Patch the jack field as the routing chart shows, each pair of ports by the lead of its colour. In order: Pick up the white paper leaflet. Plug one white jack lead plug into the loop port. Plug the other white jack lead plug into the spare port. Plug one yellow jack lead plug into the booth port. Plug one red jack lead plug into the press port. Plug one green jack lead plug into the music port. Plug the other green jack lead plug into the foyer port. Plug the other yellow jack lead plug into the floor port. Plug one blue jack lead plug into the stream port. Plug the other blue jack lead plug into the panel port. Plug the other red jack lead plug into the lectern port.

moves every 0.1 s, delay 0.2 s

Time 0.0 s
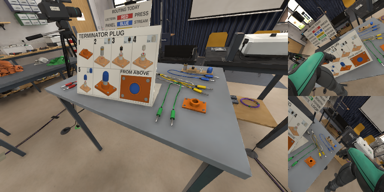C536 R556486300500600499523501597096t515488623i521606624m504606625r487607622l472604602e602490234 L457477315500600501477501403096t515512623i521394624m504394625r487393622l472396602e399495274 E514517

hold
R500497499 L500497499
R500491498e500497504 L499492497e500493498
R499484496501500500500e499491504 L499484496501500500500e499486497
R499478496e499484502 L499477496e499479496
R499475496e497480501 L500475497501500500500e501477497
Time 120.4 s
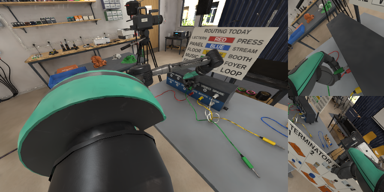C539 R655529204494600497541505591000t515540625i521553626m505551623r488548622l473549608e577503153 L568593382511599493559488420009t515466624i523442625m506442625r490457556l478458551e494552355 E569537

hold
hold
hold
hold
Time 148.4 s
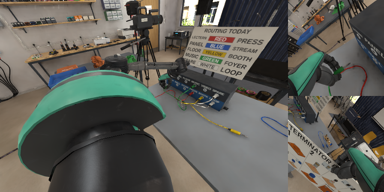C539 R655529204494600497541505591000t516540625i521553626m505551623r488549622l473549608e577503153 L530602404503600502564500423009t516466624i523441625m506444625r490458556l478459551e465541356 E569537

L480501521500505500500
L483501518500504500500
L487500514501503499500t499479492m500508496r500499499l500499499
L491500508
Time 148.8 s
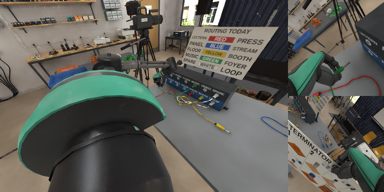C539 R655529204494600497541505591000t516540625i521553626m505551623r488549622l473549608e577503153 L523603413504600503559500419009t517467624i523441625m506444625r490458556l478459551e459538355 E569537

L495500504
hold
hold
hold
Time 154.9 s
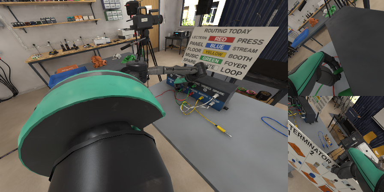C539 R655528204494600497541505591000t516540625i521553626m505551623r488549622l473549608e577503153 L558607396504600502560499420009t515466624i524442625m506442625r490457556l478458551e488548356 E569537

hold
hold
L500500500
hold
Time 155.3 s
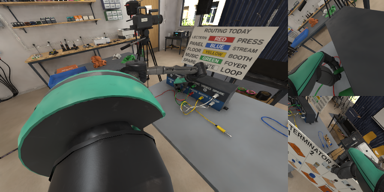C539 R655528204494600497541505591000t516540625i521553626m505551623r488549622l473549608e577503153 L557607395504600503560499420009t516466624i524441625m506443625r490457556l478458551e487548356 E569537

L499500499
L498500498500501500500
L497501498
L498505499
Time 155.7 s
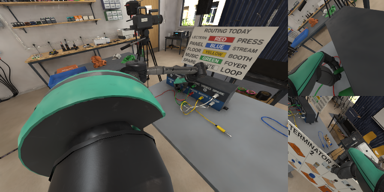C539 R655528204494600497541505591000t516540625i521553626m505551623r488549622l473549608e577503153 L557608395504600503560499420009t516466624i524441625m506443625r490457556l478458551e487548356 E569537

L499506500
hold
Ri497477488r500496498
hold
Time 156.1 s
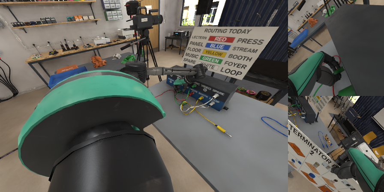C539 R655528204494600497541505591000t516540625i521553626m505551623r488549622l473549608e577503153 L557609395504600502559499420009t516466624i524441625m506443625r490457556l478458551e487549356 E569537

hold
Ri497478489
hold
hold
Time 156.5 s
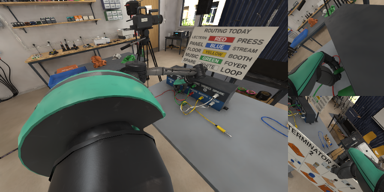C539 R655528204494600497541505591000t516540625i522552626m505551623r487549622l473549608e577503153 L557609395504600502559499420009t516466624i524441625m506443625r490457556l478458551e487549356 E569537

Ri498477488
hold
hold
L501500500
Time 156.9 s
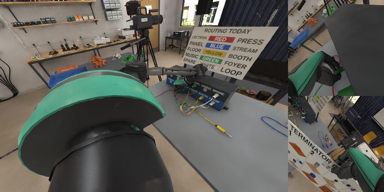C539 R655528204494600497541505591000t516540625i521553626m505551623r487548622l473549608e577503153 L557609395504600502559499420009t516466624i524441625m506443625r490457556l478458551e487549356 E569537

L502500501
L503499502
L504499503
L500500500
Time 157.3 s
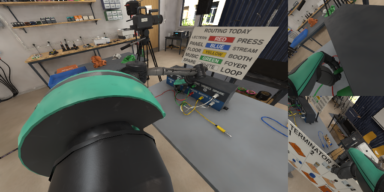C539 R655528204494600497541505591000t516540625i521553626m505551623r487548622l473549608e577503153 L558609395504600502559499420009t516466624i524441625m506443625r490457556l478458551e487549356 E569537

L499500499
hold
hold
hold
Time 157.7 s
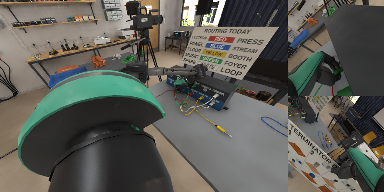C539 R655528204494600497541505591000t516540625i521553626m505551623r487548622l473549608e577503153 L558610395504600502559499420009t516466624i524441625m506443625r490457556l478458551e487549356 E569537

hold
L498499499501500499500
L497499498
L498497498
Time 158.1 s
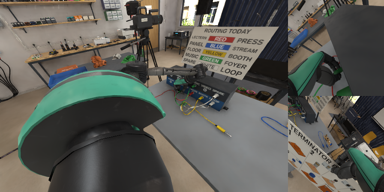C539 R655528204494600497541505591000t516540625i521553626m505551623r487548622l473549608e577503153 L557609395505600503559500420009t516466624i524441625m506443625r490457556l478458551e487549356 E569537

L500496498
L500496499
hold
hold
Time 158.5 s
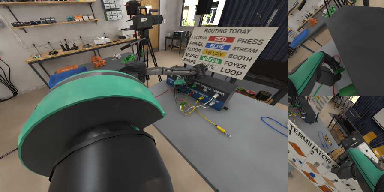C539 R655528204494600497541505591000t516540625i521553626m505551623r487548622l473549608e577503153 L557608394505600503559500420009t516466624i524441625m506443625r490457556l478458551e486548356 E569537

Rt501533483r501496498
hold
L501500500
L502500501
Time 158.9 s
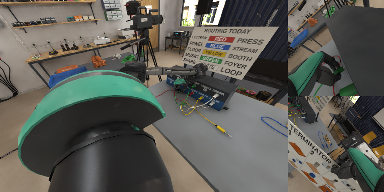C539 R655528204494600497541505591000t516540625i521553626m505551623r487548622l473549608e577503153 L557608394505600503559500420009t516466624i524441625m506443625r490457556l478458551e486548356 E569537

L503499502
L504499503
L504499503
L504500503
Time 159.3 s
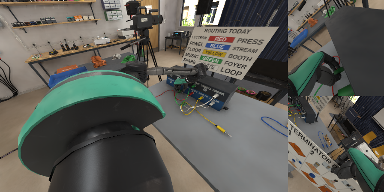C539 R655528204494600497541505591000t516540625i521553626m505551623r487548622l473549608e577503153 L558608395505600503560500420009t516466624i524441625m506443625r490457556l478458551e487549356 E569537

L503500502
hold
hold
L502499502
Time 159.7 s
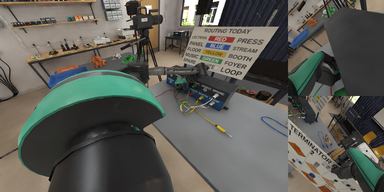C539 R655528204494600497541505591000t516540625i521553626m505551623r487548622l473549608e577503153 L560608396505600503560500420009t516466624i524441625m506443625r490457556l478458551e489549356 E569537

L503499504500499500500
L505499505
L507499505
L508499505500499499500
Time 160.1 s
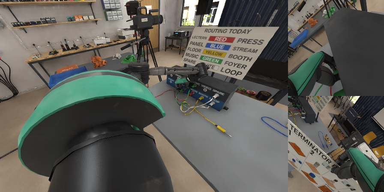C539 R655528204494600497541505591000t516540625i521553626m505551623r487548622l473549608e577503153 L560608397504600503560500420009t514466624i524442625m506442626r490457556l478458551e491549356 E569537

L508499505t507480493m499512494
L507498504
hold
hold
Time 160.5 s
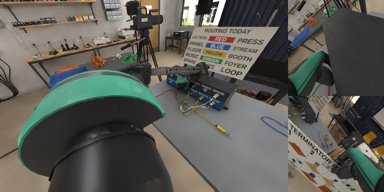C539 R655528204494600497541505591000t516540625i521553626m505551623r487548622l473549608e577503153 L562609398504600503561499421008t513465624i524442625m506443626r490457556l478458551e493550355 E569537

L501497500t507485495i499507498m500509496
L498497498t502495499i500502499m500503499
L495497495500499500500t499500500i500499500m500499500
L491498493500497500500t499501500
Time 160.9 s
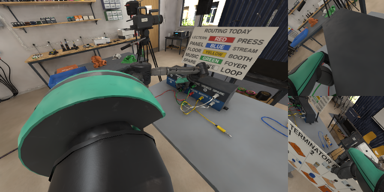C539 R655528204494600497541505591000t516540625i521553626m505551623r487548622l473549608e577503153 L561608397505600503561499421009t514466624i524441625m506442626r490457556l478458551e491549355 E569537

L487498491500497500500t499502499i499499499m500499499
L485498491500497500500t499503500i500499500m500499499
L487499493500497500500t500505500i500495500m500494499r500501502l500501501
Rt500533483i498477489 L492500496t501504500
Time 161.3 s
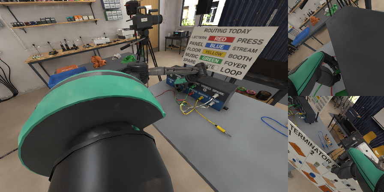C539 R655528204494600497541505591000t516540625i521553626m505551623r487548622l473549608e577503153 L557608395505600504564500423014t513468624i524439625m506440626r490457556l478458551e487549356 E569537

L497501498t502502500m500496500r500501505l501502505
Li500499500l501501504
Lr500501507l501501506
hold
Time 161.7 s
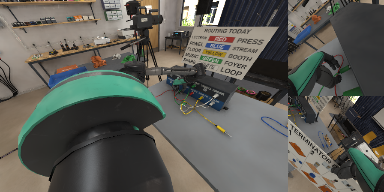C539 R655529204494600497541505591000t516540625i521553626m505551623r487548622l473549608e577503153 L555608393505600504565500424022t514472624i524435625m506434625r490459560l478460555e485549356 E569537

L499499500r500501503l500501503
Lr500500502
Lt501504500i500497500m500497500l500500501
Li500496500r500500501
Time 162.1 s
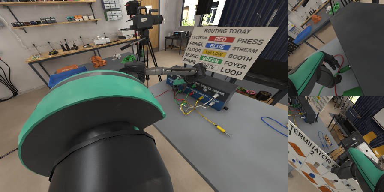C539 R655528204494600497541505591000t516540625i521553626m505551623r487548622l473549608e577503153 L555608393505600504565499424022t514472624i524435625m506434625r490460565l478461559e486549356 E569537

L499499499
hold
L500499500500501499500
L505500504500504500500
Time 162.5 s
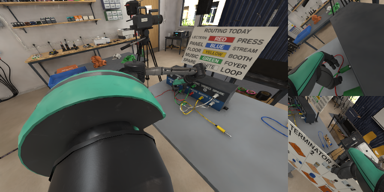C539 R655528204494600497541505591000t516540625i521553626m505551623r487548622l473549608e577503153 L555608393505600504565499424029t515475624i524431625m506431625r490460566l478461559e485549356 E569537

L510501508500506500500
L513501509500507500500
L511501508500506500500
L506500505
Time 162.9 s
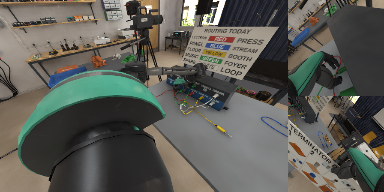C539 R655528204494600497541505591000t516540625i521553626m505551623r487548622l473549608e577503153 L558608396505600503560499420029t515475624i524431625m506431625r490460566l478461559e487549356 E569537

hold
hold
hold
L499500499t500496500i500505500m500505500
